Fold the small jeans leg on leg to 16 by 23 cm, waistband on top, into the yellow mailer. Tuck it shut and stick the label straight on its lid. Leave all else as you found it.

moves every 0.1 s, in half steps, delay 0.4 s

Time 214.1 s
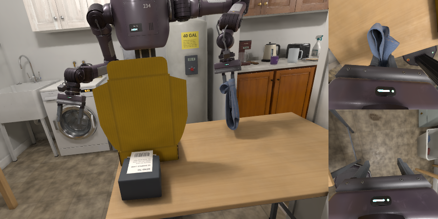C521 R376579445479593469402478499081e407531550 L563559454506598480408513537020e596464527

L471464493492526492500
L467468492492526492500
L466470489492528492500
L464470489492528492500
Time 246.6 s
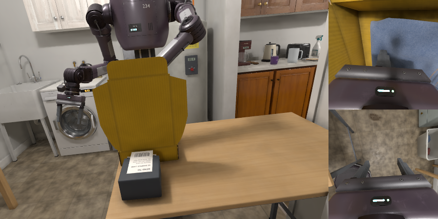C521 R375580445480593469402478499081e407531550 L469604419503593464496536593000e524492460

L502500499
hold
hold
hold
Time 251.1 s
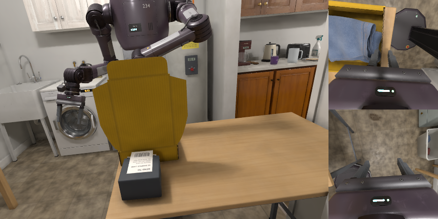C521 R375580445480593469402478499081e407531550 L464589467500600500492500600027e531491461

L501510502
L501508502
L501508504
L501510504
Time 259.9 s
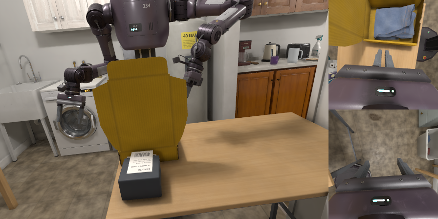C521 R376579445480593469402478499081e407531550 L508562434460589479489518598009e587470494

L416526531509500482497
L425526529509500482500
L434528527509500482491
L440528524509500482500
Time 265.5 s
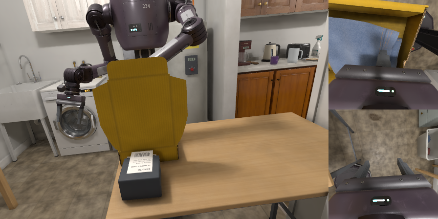C521 R375580445480593469402478499081e407531550 L464602451500600500492500600000e526494461

Re479498501 L502502500
R502496500498500500496e486500499 L502498500
R506484493490494498500e521502497 L504474501498500501500
R508472485481486495500e566506492 L504448501
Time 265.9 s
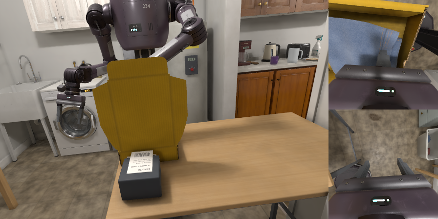C521 R376580445480593469402478499081e406531550 L464602451500600500492500600000e526494461

R509476490484490496500e546504491 L504456501
R507490498494496499500e493500496
Re461498501
Re456498501 L500498502
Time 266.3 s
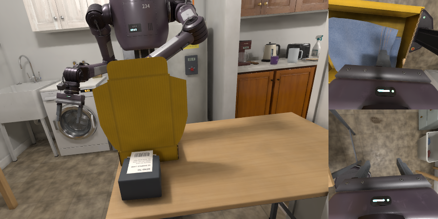C521 R376578443482592464402479496077e405530551 L464598451500600499492501600000e527492461

R503488495492494498500e477498500 L501480502
R512470486481488493497e512502495 L504456501500500500510
R519462482475484492500e531504491 L510448500495496503507
R521460481475482494500e529506491 L515452500492488508509
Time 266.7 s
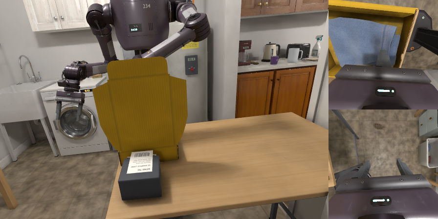C521 R377576442484590459402480494077e408530551 L465594451500600499492501600000e529490460

R522460479475482494500e516504494 L521458497488484514500
R521460481475484492500 L528462495486482513511
R523460481473484491495 L536464497486482513500
R525460482473482493493 L542466496488484514515
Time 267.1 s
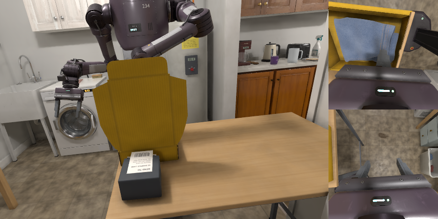C521 R379570439493584446402483487077e408530551 L466586451498600497490503599000e532486459

R525458482475482494500 L549468496489484512500
R527458482475482492500 L553470495489482512508
R528460480475482492500 L555472493488482514500
R528460480475484494500 L558474492486484513504
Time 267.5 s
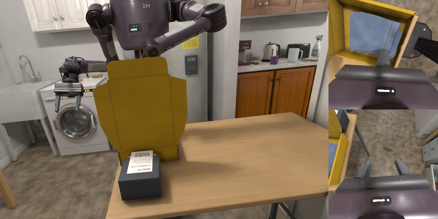C521 R384561434505572431404485478067e411530550 L472577450489598486476511596003e547482462

R527460482477482501500 L558474492486484513500e576480560
R527462484483480512496 L556472491488482514504e569478563
R529462483487478519500 L552472490489482512500
R533464483489478520495 L548474489487484511504
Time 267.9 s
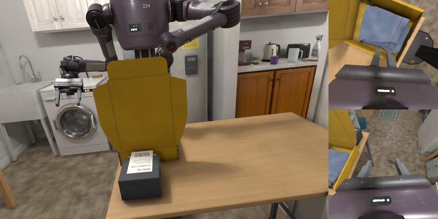C521 R389552429519557420407485467067e409530550 L484571448482595476462516591023e564479470

R533464483489480520500 L540472487486484513500
R535464484489480520500 L534472488486484513500
R539462485489478520500e482506473 L528472486488486514500
R541462483489478520500 L522472485489492518504
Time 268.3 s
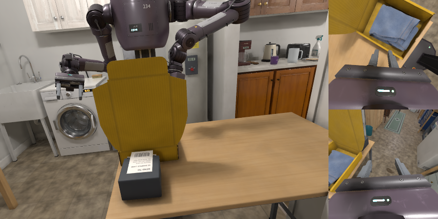C521 R396544425527549417415472456067e406532549 L496565445477591464449520583031e580475484

R543466484489478520500 L517472480491496520500
R546464482489478520497 L518470478491496520503
R548464483489480520500 L518470476489496520500
R549464483487480519496 L519470474489496518500
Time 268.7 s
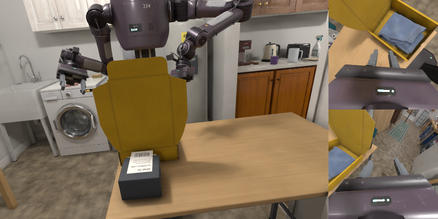C521 R404536421533547418428456446062e402533544 L503559442472584453438521575035e589473499

R551464484487478519500 L520470470489496518500
R553464484489478520500 L516470467491496520505
R555464485489478520500 L517472465491496520500
R556464483489478520500e487506437 L515470463489496520500
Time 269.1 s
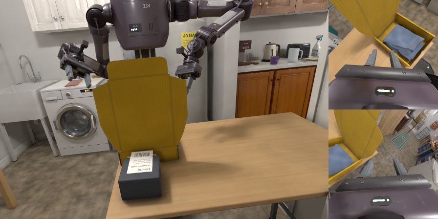C521 R415529417539545420445441440058e397534538 L508553437462575447433517572038e593471511

R558464483489480520500e490504432 L514470462489494518500
R560464484489480518497 L512472462491494518505
R562466484489478518500 L511472457491496520500
R564466485489478520496 L509470455489496520500
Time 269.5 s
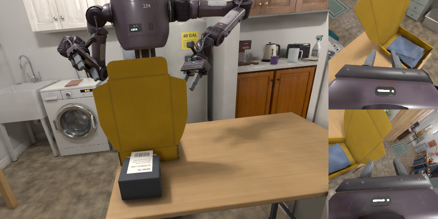C521 R427521413545545423466429439058e392535527 L512546429453565440428512569043e595470517

R564464483487478519500e482482415 L507470456489496520500
R564464483487478519500e475472411 L505472456489496518500
R544474490492486515500e485478436 L501480469493496513500
R515488500497494505500 L499490489497498505503
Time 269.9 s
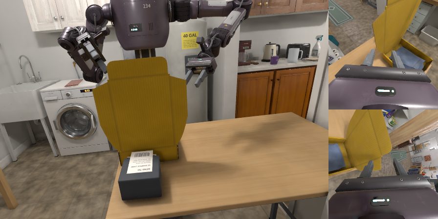C521 R441513408550546427487420441058e389535512 L515540419447553434425505565048e595470518

R501496504
hold
hold
hold
